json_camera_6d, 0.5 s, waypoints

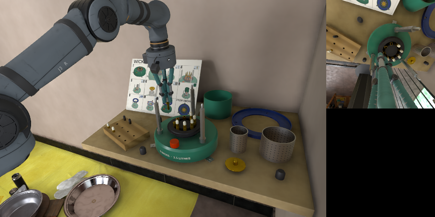R 16 -38 769, 13 85 52, 87 -35 35, 10. Base. Camera 523, -11 -88 -46
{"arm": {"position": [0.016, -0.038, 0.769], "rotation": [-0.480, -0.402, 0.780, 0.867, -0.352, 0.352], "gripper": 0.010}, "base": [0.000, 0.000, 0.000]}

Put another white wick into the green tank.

{"arm": {"position": [0.040, 0.006, 0.765], "rotation": [-0.545, -0.343, 0.765, 0.832, -0.334, 0.442], "gripper": 0.000}, "base": [0.000, 0.000, 0.000]}
